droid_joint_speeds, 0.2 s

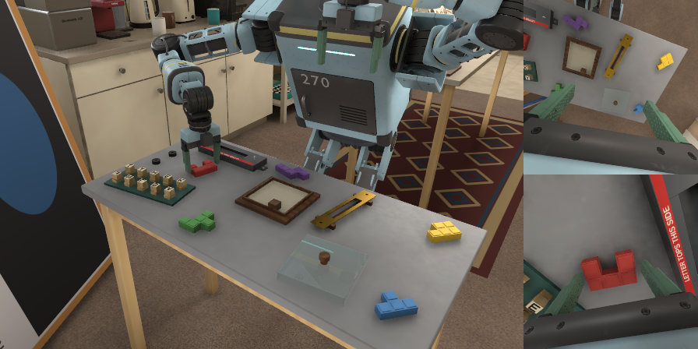R joints 95 64 -90 125 69 -79 -6, 388 -286 25, 0 0 -100, -93 36 0, 90. L joints 146 38 -79 111 -59 106 -100, 392 150 398, 0 -1 -100, 0 100 -1, 110. Torso joints 380. Base. Camera 1265 483 629, -74 -47 -49, -54 84 0

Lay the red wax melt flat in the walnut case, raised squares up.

[-0.01, 0.00, -0.01, 0.00, -0.01, 0.01, 0.00, 0.18, 0.00, 0.00, 0.00, 0.00, 0.00, 0.00, 0.00, 0.00, 0.000, 0.000, 0.000, 0.00]
